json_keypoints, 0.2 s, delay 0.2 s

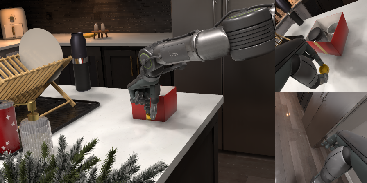R 687 -493 183, 0 0 -100, 100 0 0, 114, tips 18 -13 147, 25 124 148, 5 125 149, -15 125 145, -33 123 122. L 469 789 58, 0 1 -100, -100 -1 0, 14, tips 18 -33 148, 18 -77 149, 8 -53 75, -12 -50 67, -26 -49 61. Camera -638 1196 479, 91 -30 -28, -33 -94 -7
{"right": {"points": [687.7, -493.3, 303.3, 620.3, -493.5, 183.5, 754.5, -493.5, 183.1], "thumb": [17.7, -12.6, 147.0], "index": [25.1, 124.1, 148.4], "middle": [4.7, 124.6, 149.1], "ring": [-14.9, 125.1, 144.7], "little": [-33.4, 122.9, 122.4]}, "left": {"points": [468.9, 787.8, 178.4, 452.2, 788.3, 58.3, 486.4, 788.8, 58.4], "thumb": [17.9, -32.9, 147.7], "index": [18.3, -76.6, 149.3], "middle": [7.8, -53.2, 74.7], "ring": [-12.2, -49.6, 67.0], "little": [-26.0, -49.2, 61.0]}}

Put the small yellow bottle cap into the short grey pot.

{"right": {"points": [687.6, -493.8, 303.2, 620.2, -493.8, 183.3, 754.4, -493.8, 183.0]}, "left": {"points": [513.2, 755.3, 266.9, 502.9, 755.0, 146.9, 523.2, 755.1, 146.8], "thumb": [18.9, -44.8, 145.0], "index": [19.1, -65.1, 146.5], "middle": [7.7, -53.0, 75.3], "ring": [-12.0, -51.6, 66.1], "little": [-25.9, -50.1, 60.1]}}
